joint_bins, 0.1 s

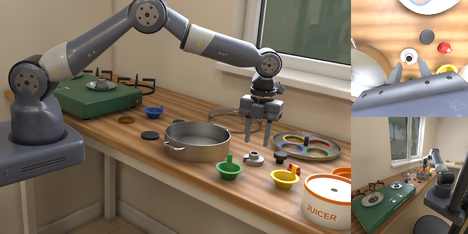R joints 45 63 41 0 76 -65, 508 -444 923, 0 0 -100, 34 -94 0, 43. Torso joints 508. Base. Camera -404 -1068 1350, 65 69 -33, 74 -67 5

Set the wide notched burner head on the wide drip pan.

128 129 129 128 126 128 99 128 128 128 128
